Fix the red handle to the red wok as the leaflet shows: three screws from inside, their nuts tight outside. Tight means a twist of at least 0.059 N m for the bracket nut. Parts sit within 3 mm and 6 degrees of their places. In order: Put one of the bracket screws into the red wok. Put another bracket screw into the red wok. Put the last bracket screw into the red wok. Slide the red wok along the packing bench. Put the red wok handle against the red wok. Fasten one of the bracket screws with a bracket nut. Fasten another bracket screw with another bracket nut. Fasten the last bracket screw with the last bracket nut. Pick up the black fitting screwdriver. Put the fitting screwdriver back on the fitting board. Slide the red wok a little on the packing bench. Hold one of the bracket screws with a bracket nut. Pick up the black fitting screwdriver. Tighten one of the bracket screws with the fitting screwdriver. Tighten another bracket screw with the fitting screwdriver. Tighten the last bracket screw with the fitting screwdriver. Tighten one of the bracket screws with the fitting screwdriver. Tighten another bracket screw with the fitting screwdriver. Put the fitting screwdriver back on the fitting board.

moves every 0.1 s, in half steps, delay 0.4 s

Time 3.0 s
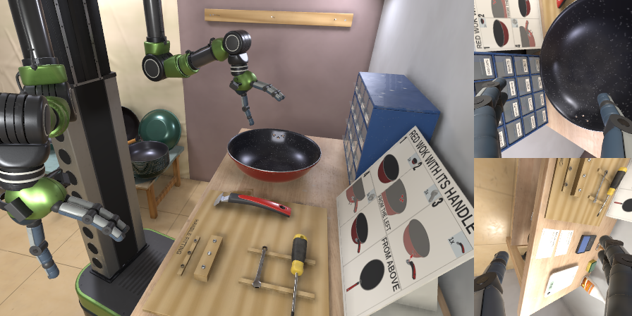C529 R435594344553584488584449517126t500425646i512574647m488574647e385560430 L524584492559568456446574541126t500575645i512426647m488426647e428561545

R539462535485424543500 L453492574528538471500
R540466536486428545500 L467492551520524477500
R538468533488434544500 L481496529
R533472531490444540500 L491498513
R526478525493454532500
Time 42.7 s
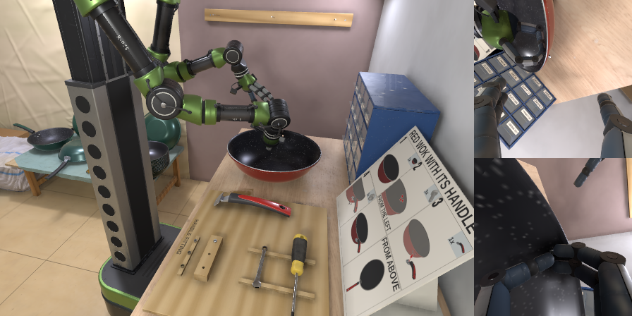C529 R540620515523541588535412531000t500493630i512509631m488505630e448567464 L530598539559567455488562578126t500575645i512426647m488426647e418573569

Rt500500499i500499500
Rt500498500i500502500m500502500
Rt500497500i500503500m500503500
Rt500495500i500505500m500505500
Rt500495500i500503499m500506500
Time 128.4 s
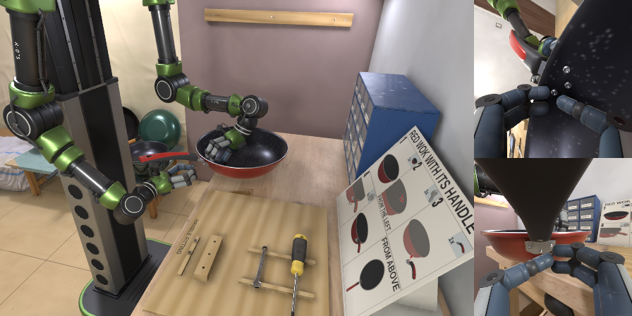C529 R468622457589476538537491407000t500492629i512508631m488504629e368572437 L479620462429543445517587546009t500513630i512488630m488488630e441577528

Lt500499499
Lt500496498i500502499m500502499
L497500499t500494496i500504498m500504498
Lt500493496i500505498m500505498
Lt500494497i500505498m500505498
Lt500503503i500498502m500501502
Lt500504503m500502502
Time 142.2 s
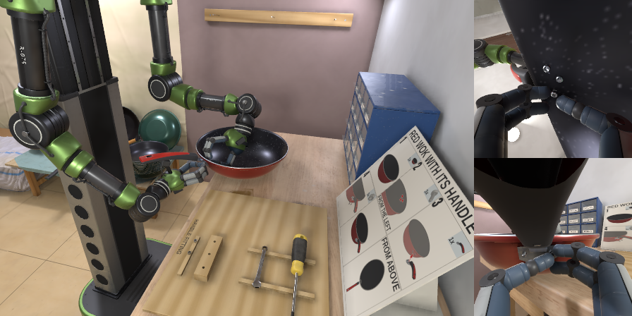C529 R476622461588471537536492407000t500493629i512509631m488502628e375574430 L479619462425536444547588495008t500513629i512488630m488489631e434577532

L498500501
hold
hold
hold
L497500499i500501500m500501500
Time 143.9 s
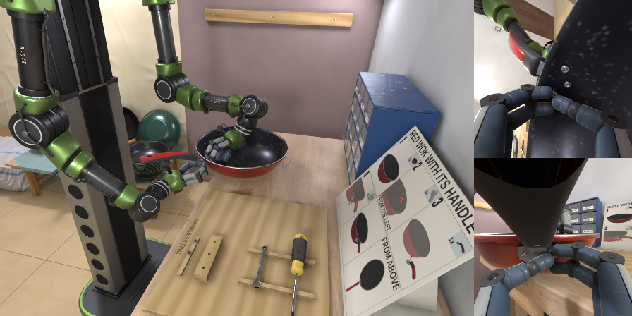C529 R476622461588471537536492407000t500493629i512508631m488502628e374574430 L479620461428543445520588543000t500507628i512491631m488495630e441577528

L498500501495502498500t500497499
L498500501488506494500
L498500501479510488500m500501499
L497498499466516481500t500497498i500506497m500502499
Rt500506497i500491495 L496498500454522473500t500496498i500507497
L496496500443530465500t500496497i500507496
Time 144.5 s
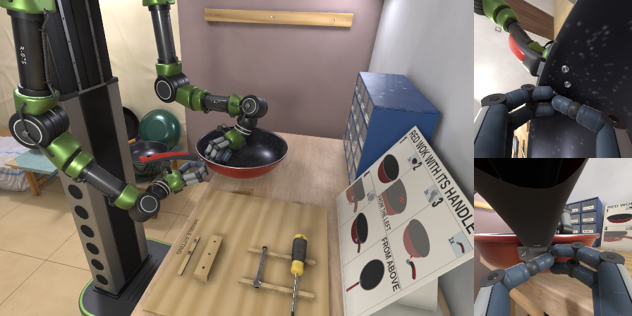C529 R476622461588471537536492407000t500493629i512508631m488502628e374574430 L479620461428543445521588542000t500507628i512491631m488496630e441577528

L496496500434536461500t500495497i500508496m500503499
L496496502426540456500t500494496m500503498
L496498502422542453500i500509495
L495498503421544451500m500503498
L495498503420544450500
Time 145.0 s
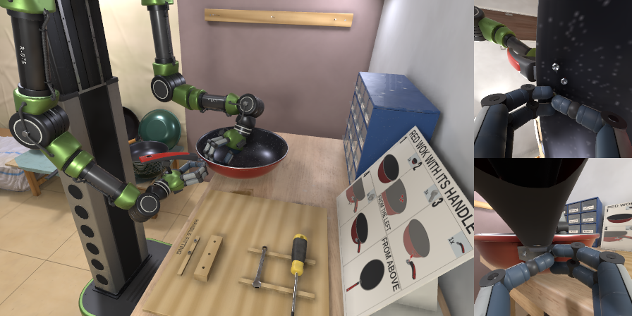C529 R476622461588471537536492407000t500493629i512508631m488502628e375574430 L479619461427539444539591512000t500507628i512491631m488497629e437577531

L495498503422544449500
L495498503422544449500
L495498503423544446500
L495500504423544446500
L495500504422542444500
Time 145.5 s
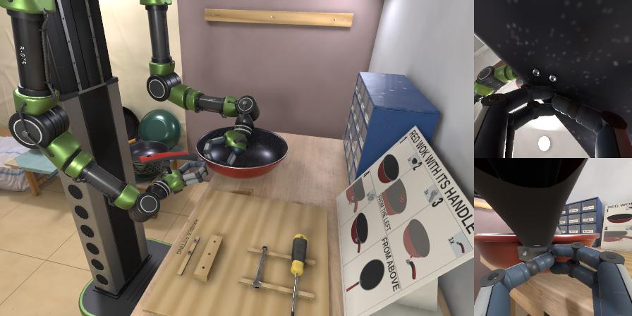C529 R476622461588471537536492407000t500493629i512508631m488502628e374574430 L478618462421534448560564452000t500507628i512491631m488498629e433577533

L495500504422542444500
L495500504422542444500
L495500504420540445500
L495502504420540445500
L497502504422536449500
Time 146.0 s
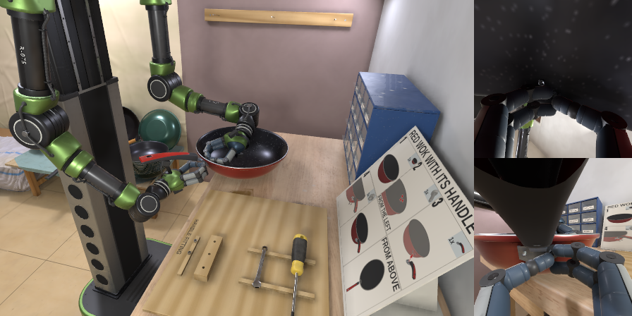C529 R476622461588471537536492407000t500493629i512508631m488502628e375574430 L477618462420538454551505414000t500507628i512491631m488498629e434577532

L497502504428534452500
L497502504437530462500
L496502502449524467500
L498500501463518478500
L498500501
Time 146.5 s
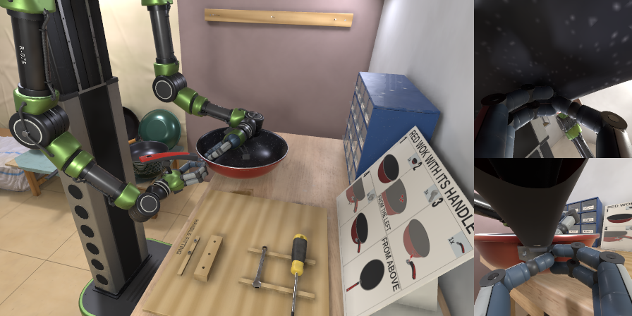C529 R476622461588471537536492407000t500493629i512508631m488502628e375574430 L477619463423543454521449417000t500507628i512491631m488498629e439577530

L498500501490506494500
hold
hold
hold
Lt500495498i500507496m500502499
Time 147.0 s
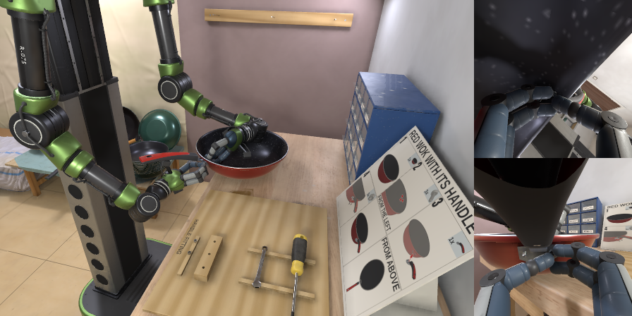C529 R477622461588471537536492407000t500493629i512509631m488502628e374574430 L477619463425543450496422438000t500507628i512491631m488498629e444577529

Lt500498499i500502499m500501500
Lt500501500i500499500m500499500
L498498501504500503500t500502500i500498500m500498500
L498498501516494510500t500504500i500496500m500496500
L501496502533484522500t500505500i500495500m500496500
L503496501556474537500i500498500m500493501
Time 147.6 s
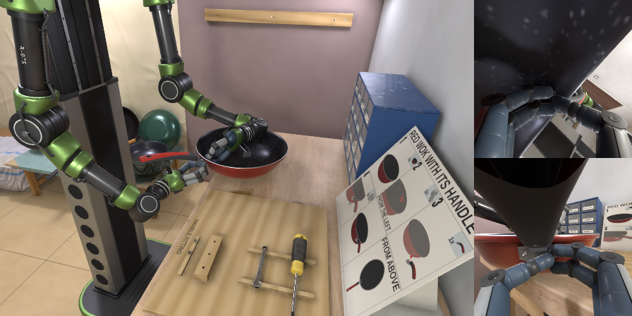C529 R477622461588471537536492407000t500493629i512509631m488502628e375574430 L477619463425544451494421439000t500507628i512491631m488498629e444577528

Ri500490494 L502494499575464550500t500502501m500494501
L501494497589458559500t500501501m500495501
L501494497592454562500
L502496495593450564500
L502498495592448567500
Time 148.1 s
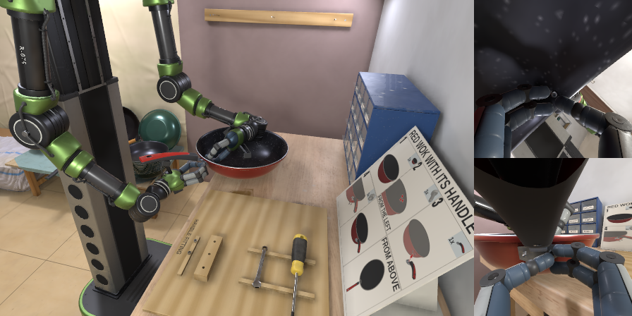C529 R477622461588471537536492407000t500493629i512508631m488502628e374574430 L477619463424544452503428431003t500511628i512488631m488494629e442577529

L502498495592446567500
L503500496591446565500
L503500496592444562500m500499500
L505500496592444562500
L505500497593442559500
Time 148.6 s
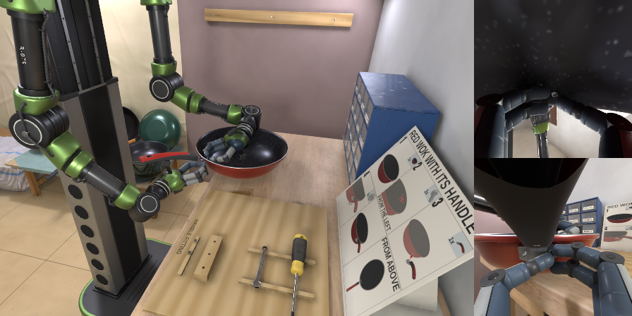C529 R476622461588471537536492407000t500493629i512508631m488502628e375574430 L478618463420538455548498413008t500513629i512488631m488489630e435577532

L504502498595444559500
L504504498597444558500
L504504498598446555500
L502504499591452551500
L499504498582458545500
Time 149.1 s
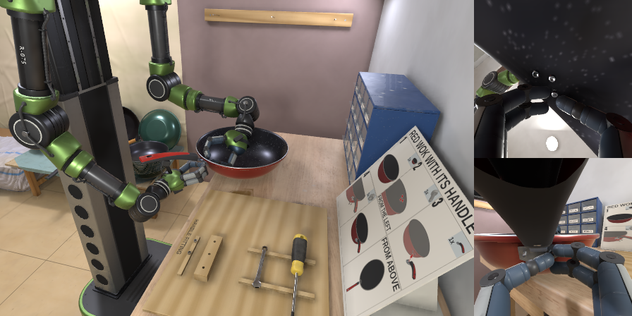C529 R476622461588471537536492407000t500493629i512508631m488502628e375574430 L478618462422534447559569458008t500513629i512488631m488488630e433577533

L497504499557472530500
hold
L498500501
hold
hold
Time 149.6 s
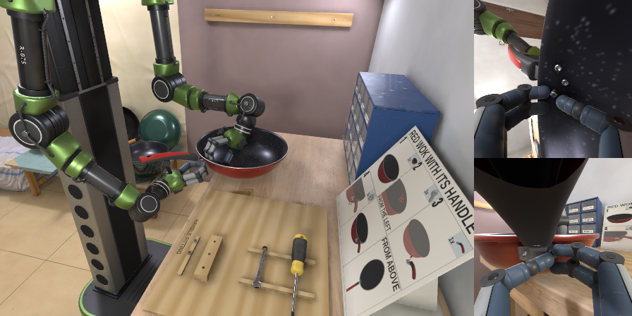C529 R476622461588471537536492407000t500493629i512508631m488502628e374574430 L479619462428540444532592524008t500513629i512488631m488488630e439577530

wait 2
L499500498t500499500i500501499
Lt500497498i500503498m500502499
Lt500495500i500505499m500505500
L497500499i500505500
Lt500497501i500504501m500504501
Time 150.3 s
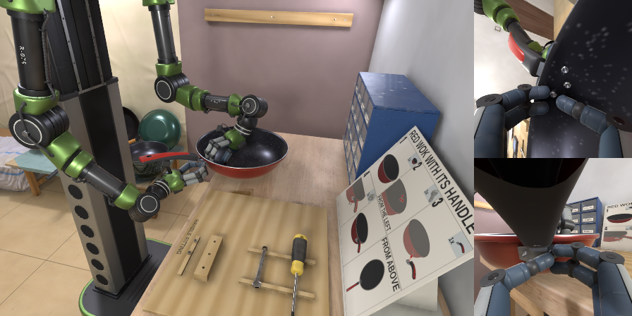C529 R476622461588471537536492407000t500493629i512508631m488502628e374574430 L479620462428543445520588543008t500513629i512488631m488488630e441577529

L497500499498500501500t500496500i500499500m500504500
L498500501492504497500t500499499i500501499m500501499
L496498502485508492500t500496497i500504497m500502498
L496498502472514483500t500495495i500507496m500503497
L496496502460520477500t500494496
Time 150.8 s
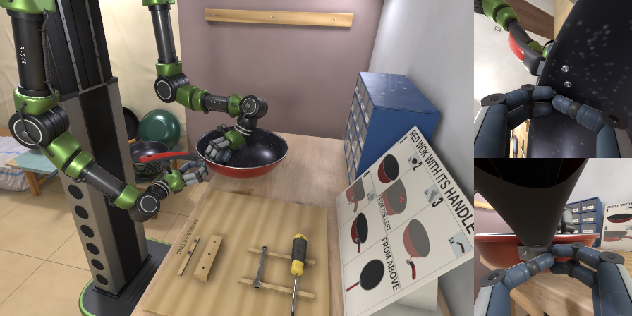C529 R476622461588471537536492407000t500493629i512508631m488502628e374574430 L479620461428543445520588543000t500508629i512491631m488493631e441577528

L496496502448526470500i500508496m500503499
L496496502438532463500
L496496502429538459500
L495496503425540454500
L495496503421544451500i500509496
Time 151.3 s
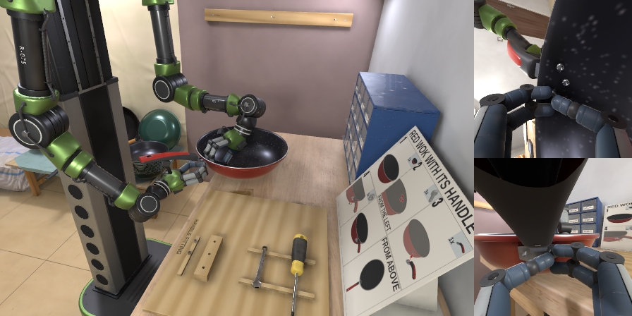C529 R476622461588471537536492407000t500493630i512508631m488502628e374574430 L479620461428541445529591530000t500507628i512490631m488496628e439577530

L495498504420544450500
L495498504420546450500
L495500504422544449500
L495500504421544447500
L495500504423544446500
